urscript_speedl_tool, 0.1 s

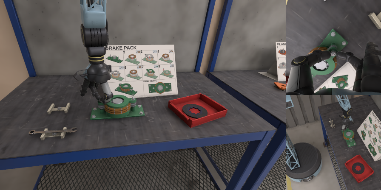R -178 369 604, -1 100 -1, -73 0 69, 15, tips 0 -20 157, 30 108 171, 0 19 161, -30 106 171. Base. Camera 447, 2 49 87, 100 -4 0

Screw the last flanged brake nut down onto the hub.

speedl(in_tool([-0.001, -0.007, 0.004, -0.01, 0.03, -1.89]), a=5)
rq_move(223)
set_thumb([0.000, 0.008, 0.010])
set_index([0.000, 0.033, -0.022])
set_middle([0.000, -0.019, -0.001])
set_ring([0.000, 0.065, -0.043])
set_base([0.000, 0.000, 0.00])
